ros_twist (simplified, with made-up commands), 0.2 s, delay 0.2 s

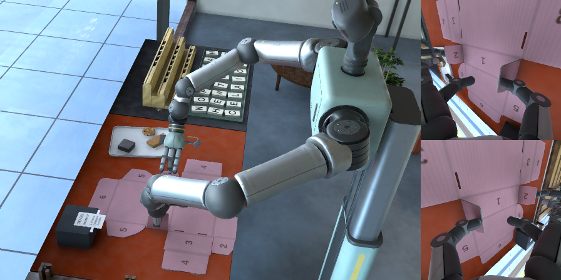R 572 -103 84, 0 61 -79, 0 79 61, 45, tips 0 -26 133, 23 103 129, 0 36 135, -23 103 129. L 573 85 83, 0 -61 -79, 0 79 -61, 43, tips 0 25 132, 23 -103 129, 0 -35 135, -23 -103 129. Base. Camera 367 1333 1344, 4 -80 -60, -99 -11 8

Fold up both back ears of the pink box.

right_twist: {linear: {x: -0.009, y: 0.037, z: -0.024}, angular: {x: 0.72, y: 0.00, z: 0.00}}
right_gripper: {position: 0.048}
right_thumb: {thumb_x: 0.000, thumb_y: -0.016, thumb_z: -0.010}
right_index: {index_x: 0.000, index_y: 0.000, index_z: 0.000}
right_middle: {middle_x: 0.000, middle_y: 0.000, middle_z: 0.000}
right_ring: {ring_x: 0.000, ring_y: 0.000, ring_z: 0.000}
left_twist: {linear: {x: -0.007, y: -0.034, z: -0.019}, angular: {x: -0.71, y: -0.01, z: 0.02}}
left_gripper: {position: 0.044}
left_thumb: {thumb_x: 0.000, thumb_y: 0.016, thumb_z: -0.015}
left_index: {index_x: 0.000, index_y: 0.000, index_z: 0.000}
left_middle: {middle_x: 0.000, middle_y: 0.000, middle_z: 0.000}
left_ring: {ring_x: 0.000, ring_y: 0.000, ring_z: 0.000}
cmd_vel: {linear: {x: 0.000, y: 0.000}, angular: {z: 0.00}}
